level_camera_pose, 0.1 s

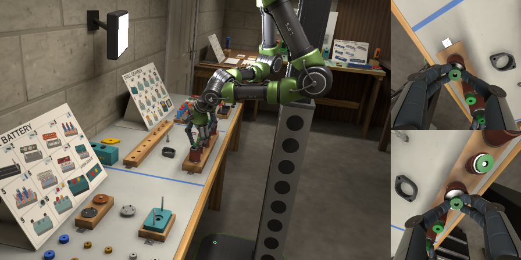R 82 541 1404, 0 100 -1, 91 0 41, 15, tips 0 -17 144, 12 16 146, -12 14 146. L 44 541 1250, 0 100 0, -70 0 71, 16, tips 0 17 144, 12 -15 146, -12 -16 146. Base. Camera 648, 3 36 93, 100 -8 0
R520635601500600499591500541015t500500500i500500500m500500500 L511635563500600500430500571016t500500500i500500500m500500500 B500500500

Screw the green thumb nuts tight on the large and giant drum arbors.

R520636601500600499599500517001t500510496i500490497m500492498 L511636562500600500450500587001t500493498i500505499m500508498
